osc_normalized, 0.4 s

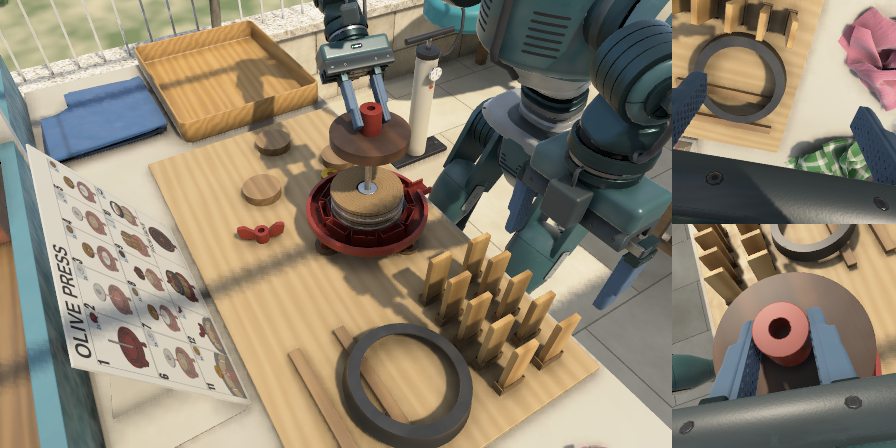R 396 -9 268, 13 73 -67, 98 -17 0, 35. L 403 356 305, 0 0 -100, 0 100 0, 110. Base. Camera 768 524 694, -35 -61 -71, -86 51 -1

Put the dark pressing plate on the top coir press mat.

[0.000, 0.001, -0.052, 0.000, 0.000, 0.000, 1.00, 0.000, 0.000, 0.000, 0.000, 0.000, 0.000, -1.00, 0.000, 0.000, 0.000]
